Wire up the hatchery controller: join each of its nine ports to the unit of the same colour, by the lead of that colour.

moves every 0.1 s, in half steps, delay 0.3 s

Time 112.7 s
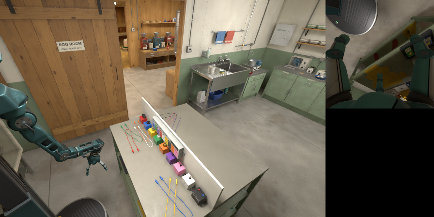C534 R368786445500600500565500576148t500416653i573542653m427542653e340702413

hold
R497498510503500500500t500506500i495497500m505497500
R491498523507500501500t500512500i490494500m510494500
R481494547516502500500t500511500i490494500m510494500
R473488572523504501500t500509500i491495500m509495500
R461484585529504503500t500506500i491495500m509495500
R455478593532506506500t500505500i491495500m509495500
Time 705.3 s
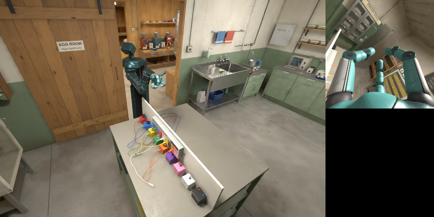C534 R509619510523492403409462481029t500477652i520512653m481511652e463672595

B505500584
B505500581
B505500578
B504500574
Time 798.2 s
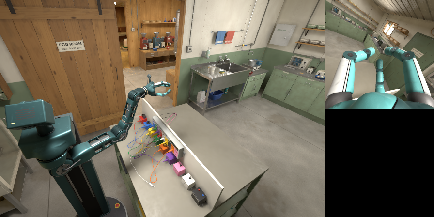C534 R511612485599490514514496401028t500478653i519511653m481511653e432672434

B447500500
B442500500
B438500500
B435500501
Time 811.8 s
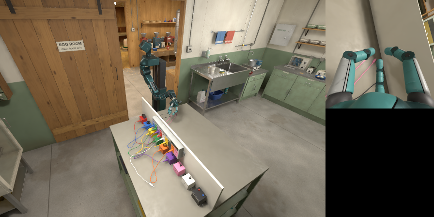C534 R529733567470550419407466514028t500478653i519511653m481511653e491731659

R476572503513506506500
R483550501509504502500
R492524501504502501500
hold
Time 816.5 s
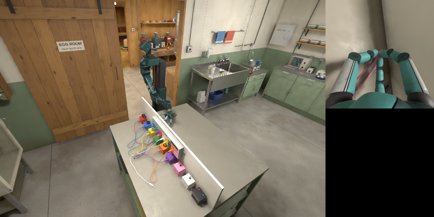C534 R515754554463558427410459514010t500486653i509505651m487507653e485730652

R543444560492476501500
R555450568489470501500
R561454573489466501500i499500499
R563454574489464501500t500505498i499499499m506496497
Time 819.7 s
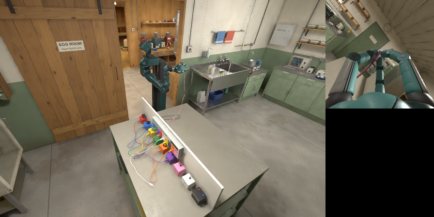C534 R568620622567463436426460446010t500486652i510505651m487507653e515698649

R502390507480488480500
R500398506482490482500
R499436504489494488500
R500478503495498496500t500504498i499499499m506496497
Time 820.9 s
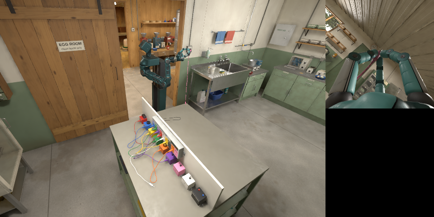C534 R568584625564438454425463445009t500486652i509505650m487507653e516680643

hold
hold
hold
R500458503492496494500
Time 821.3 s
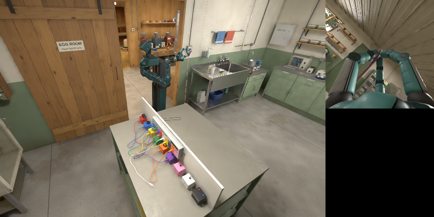C534 R568585625564438454425463445009t500486652i509505650m487507653e516680643

R502422504488492487500
R502424504488494487500
R500450503491496492500
R500474503495498496500
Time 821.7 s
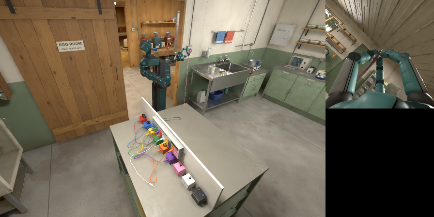C534 R568579625563434458425464445009t500486652i509505650m487507653e516675642

hold
Rt500504499m505496497
Rt500503499i501501501m505497497
hold
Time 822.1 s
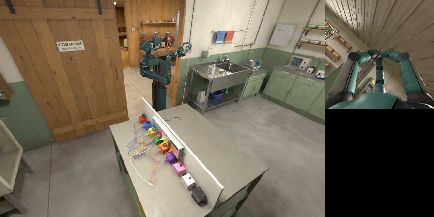C534 R569570626560429463424465445009t500486652i509505650m487507653e516670641

hold
Rt500504498m504497498
hold
hold
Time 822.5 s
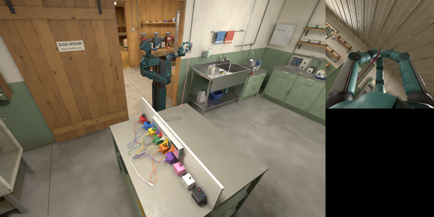C534 R569569626560429463424465445009t500486653i509505650m488507652e516670642

hold
hold
hold
hold
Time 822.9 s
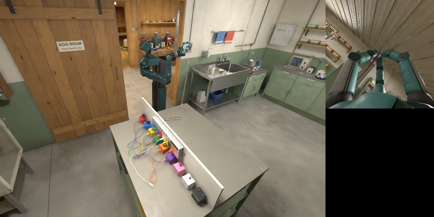C534 R569569626560429463424465445010t500486653i509505651m487507653e516670642

hold
hold
hold
hold
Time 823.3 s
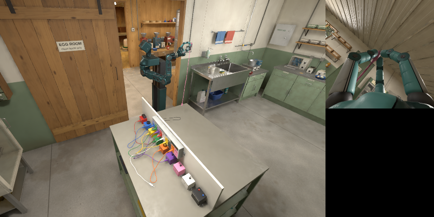C534 R569570626560429463424465445010t500486653i509505651m487507653e516670642

hold
hold
hold
hold
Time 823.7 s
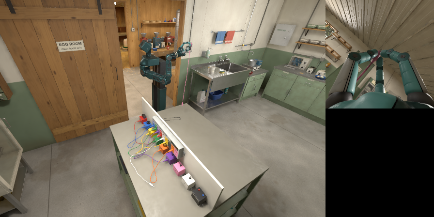C534 R569570626560429463424465445010t500486653i509505651m487507653e516670642

hold
hold
hold
hold
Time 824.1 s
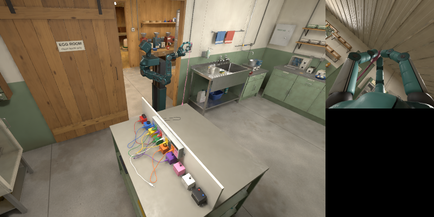C534 R569569626560429463424465445010t500486653i509505651m487507653e516670642

Rm504496498
Rm504496498
Rm504496498
Rm504496498
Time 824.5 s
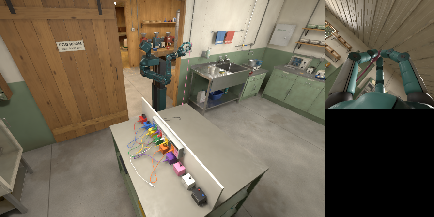C534 R569569626560429463424465445010t500486653i509505651m487507653e516670642

Rm504496498
Rm504496498
Rm504496498
Rm504496498
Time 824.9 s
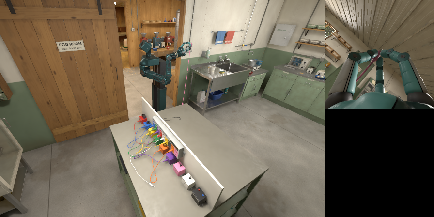C534 R569569626560429463424465445010t500486653i509505651m487507653e516670642

Rm504496498
Rm504496498
Rm504496497
Rm504496497
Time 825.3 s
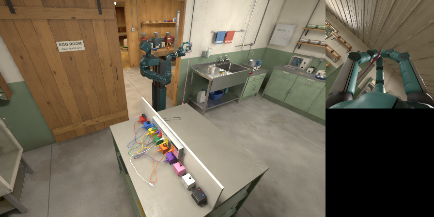C534 R569569626560429463424465445010t500486653i509505651m487507653e516670642

Rm504496498
Rm504496498
Rm504496498
Rm504496498
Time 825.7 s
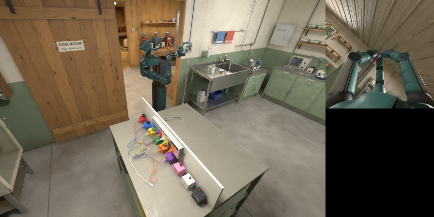C534 R569569626560429463424465445010t500486653i509505651m487507652e516670642

R488496495m504496498
R469490487m504496498
R443480475500498500500m504496498
R421472464m504496498
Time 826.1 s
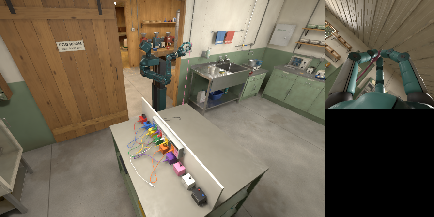C534 R569569626560429463424465445010t500486653i509505651m487507653e516670641

R406466456m504496498
R401464455m504496498
R401466455498498499500m504496498
R403466457m504496498
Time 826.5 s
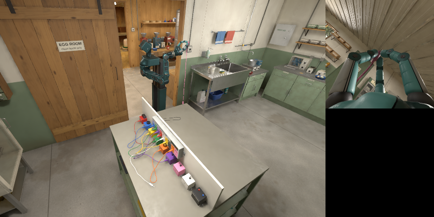C534 R556565620560429463425465444010t500486653i509505651m487507653e504665631

R401464455m504496498
R401464455m504496498
R401466455m504496498
R401466455m504496498
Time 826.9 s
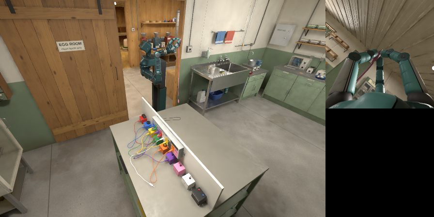C534 R535558610561429464425465444010t500486653i509505651m487507653e484658620

R403466457501498498500m504496498
R406466456m504496497
R421470464m504496497
R441478473m504496498
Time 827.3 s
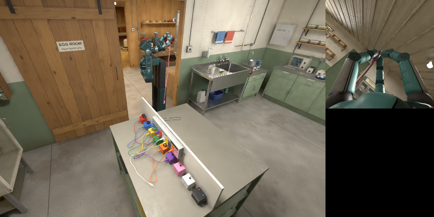C534 R517551601561429464425465444010t500486653i509505651m487507653e468652617

R466488484m503496498
R487494494m503496498
Rm504496498
Rm504496498
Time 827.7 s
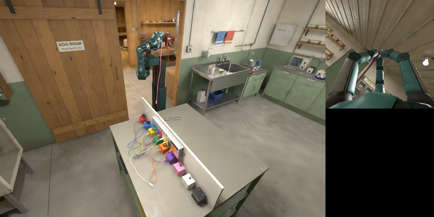C534 R499545593561429465426465443010t500486653i510505651m487507653e451644617

Rm504496498
Rm504496498
Rm504496498
Rm504496498
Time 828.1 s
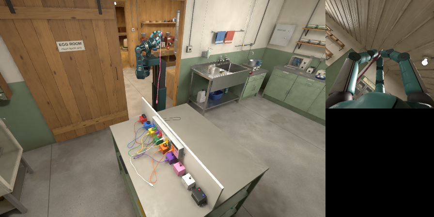C534 R498545593561429465426465443010t500486653i510505651m487507653e450644617

Rm504496498
R500496500m504496498
R500482500m504496498e500480500
R500464500m504496498e500462500
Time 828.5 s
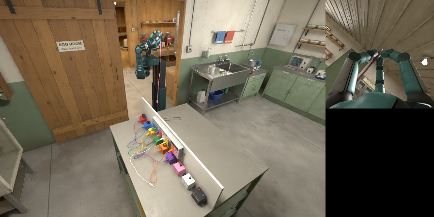C534 R498545593561429464426465443010t500486653i510505651m487507653e450644617

R500450503m504496498e500450503
R500452503m504496498e500452503
R500458503m504496498e499456502
R500464500m504496498e500464500
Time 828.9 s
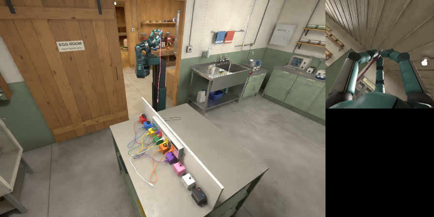C534 R498539592561429464426465443010t500486653i510505651m487507653e450637618

R498466499m504496498e500466500
R498468499m504496498e498468499
R500478500m504496498e500480494
Rm504496498
